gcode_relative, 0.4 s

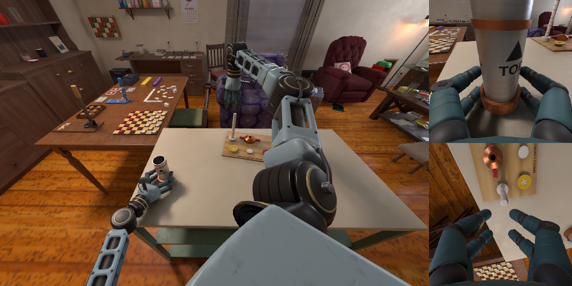R 422 -645 232, 0 0 -100, -30 96 0, 26, tips 19 -21 131, 19 21 131, -19 21 131, -19 -20 131. L 507 -238 33, 32 -93 -17, -95 -32 0, 53, tips 19 35 131, 19 -34 131, -19 -36 131, -19 36 131. Base. Head -53 42. Camera 103 -70 572, 44 -59 -68, -80 -60 0

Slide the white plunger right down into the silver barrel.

T1 G91 G1 X-3.3 Y5.1 Z-11.3 A0.0 B0.0 C0.0 S26.0
T2 G91 G1 X0.0 Y0.0 Z0.0 A0.0 B0.0 C0.0 S53.8
